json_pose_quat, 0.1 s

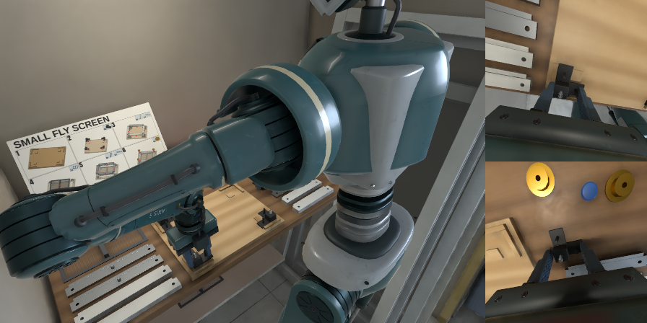R 363 -118 842, 1 0 -100, -13 -99 0, 52. L 261 248 860, 6 -8 -100, -12 -99 7, 42. Base. Camera -208 524 1479, 61 -58 -54, -71 -71 -4
{"right": {"position": [0.363, -0.118, 0.842], "rotation": [0.001, -0.998, 0.066, -0.003], "gripper": 0.052}, "left": {"position": [0.261, 0.248, 0.860], "rotation": [0.036, 0.997, -0.061, 0.033], "gripper": 0.042}, "base": [0.000, 0.000, 0.000]}

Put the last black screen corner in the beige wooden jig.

{"right": {"position": [0.363, -0.117, 0.842], "gripper": 0.032}, "left": {"position": [0.262, 0.247, 0.854], "rotation": [0.003, 0.998, -0.061, 0.002], "gripper": 0.032}}
